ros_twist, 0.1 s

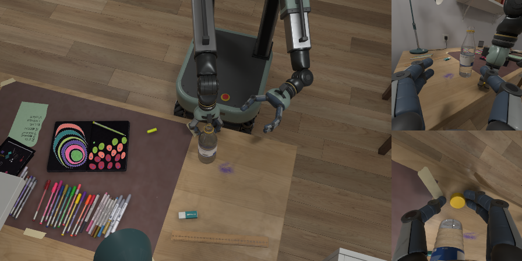R 710 64 17, 11 4 -99, -49 87 -2, 35, tips 0 -29 145, 12 21 145, -12 27 147. L 675 228 127, 85 -52 0, -52 -85 0, 90, tips 0 54 146, 12 -52 147, -12 -53 147. Camera 1414 217 1293, -47 -13 -87, -28 96 1

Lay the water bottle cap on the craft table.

right_twist: {linear: {x: -0.009, y: 0.001, z: 0.008}, angular: {x: 0.00, y: 0.00, z: 0.00}}
right_gripper: {position: 0.048}
right_thumb: {thumb_x: 0.000, thumb_y: -0.018, thumb_z: 0.002}
right_index: {index_x: 0.000, index_y: 0.064, index_z: -0.001}
right_middle: {middle_x: 0.000, middle_y: 0.042, middle_z: 0.000}
left_twist: {linear: {x: 0.000, y: 0.000, z: 0.000}, angular: {x: 0.00, y: 0.00, z: 0.00}}
left_gripper: {position: 0.090}
left_thumb: {thumb_x: 0.000, thumb_y: 0.000, thumb_z: 0.000}
left_index: {index_x: 0.000, index_y: 0.000, index_z: 0.000}
left_middle: {middle_x: 0.000, middle_y: 0.000, middle_z: 0.000}
